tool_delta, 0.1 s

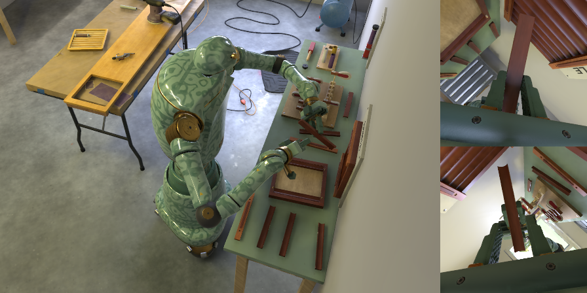R 330 1140 979, 69 28 67, -52 83 19, 36. L 402 1161 1056, 6 25 -97, 52 -83 -19, 23. Camera 1361, 0 76 65, 100 0 0

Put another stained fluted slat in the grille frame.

R467495529501496501500 L500500500500500500490
